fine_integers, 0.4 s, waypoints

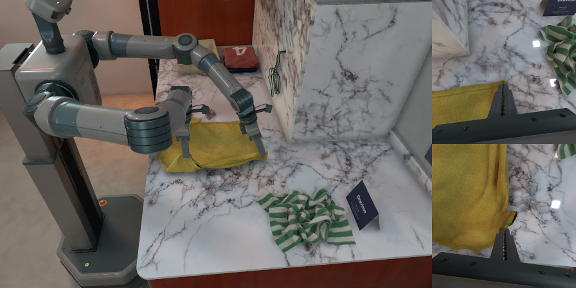R 481 -162 104, 0 -2 -100, 0 -100 2, 3. L 791 -116 55, 36 -9 -93, 1 -100 10, 3. Base. Camera 551 -1078 959, 4 75 -66, 100 -6 -1
48109,-16239,10439,31234,-65,78,310,79079,-11634,5470,29942,393,5600,307,0,0,0

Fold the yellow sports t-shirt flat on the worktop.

48138,-9060,10162,29404,-71,108,0,79011,-8477,5309,28499,783,5211,0,-82,-40,-5
